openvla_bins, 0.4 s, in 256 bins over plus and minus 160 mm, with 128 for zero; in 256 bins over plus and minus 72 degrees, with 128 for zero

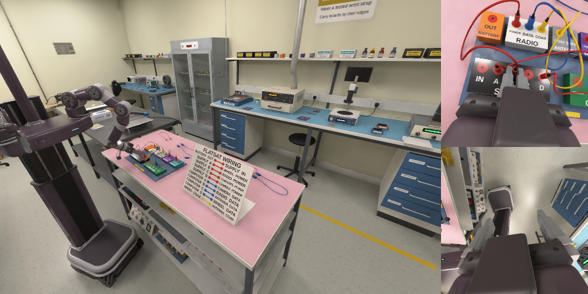R -827 36 729, 3 88 47, -34 45 -82, 94. L -652 47 1471, 50 36 79, 74 31 -60, 11. Base. Camera 773, -3 -88 -47

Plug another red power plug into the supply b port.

128 128 128 128 128 128 255 129 131 129 128 128 128 1 128 128 128
